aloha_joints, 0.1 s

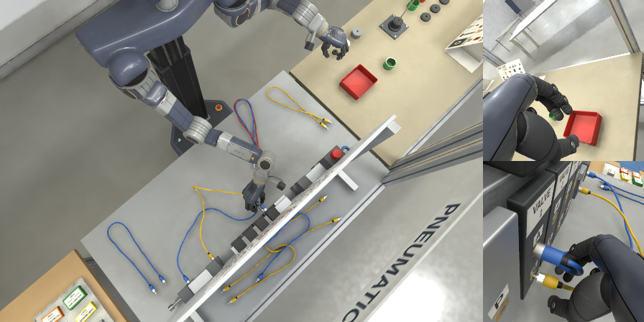R joints -20 44 -4 45 -42 -86 122, 636 -147 912, 39 -3 -92, 0 -100 4, 27, tips 15 26 124, 24 69 125, 6 67 125, -10 41 66, -22 39 60. L joints 92 61 -66 123 35 -91 44, 411 452 1151, 17 12 -98, -77 -60 -21, 27, tips 15 -26 124, 23 -68 125, 6 -68 125, -10 -40 66, -22 -39 60. Torso joints 691. Base. Camera 672 -278 2173, -18 16 -97, 67 74 0
[1.613, 1.060, -1.151, 2.140, 0.618, -1.594, 0.765, 0.28, 0.015, -0.026, 0.124, 0.023, -0.068, 0.125, 0.006, -0.068, 0.125, -0.010, -0.040, 0.066, -0.022, -0.039, 0.060, -0.347, 0.766, -0.072, 0.782, -0.727, -1.506, 2.132, 0.28, 0.015, 0.026, 0.124, 0.024, 0.069, 0.125, 0.006, 0.067, 0.125, -0.010, 0.041, 0.066, -0.022, 0.039, 0.060, 0.691, 0.000, 0.000, 0.000]

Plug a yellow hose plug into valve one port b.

[1.614, 1.060, -1.151, 2.141, 0.618, -1.594, 0.765, 0.28, 0.015, -0.026, 0.124, 0.023, -0.069, 0.125, 0.006, -0.069, 0.125, -0.010, -0.041, 0.066, -0.021, -0.039, 0.060, -0.347, 0.766, -0.072, 0.783, -0.727, -1.506, 2.132, 0.20, 0.015, 0.031, 0.124, 0.024, 0.065, 0.125, 0.006, 0.062, 0.125, -0.010, 0.041, 0.066, -0.021, 0.039, 0.059, 0.691, 0.000, 0.000, 0.001]
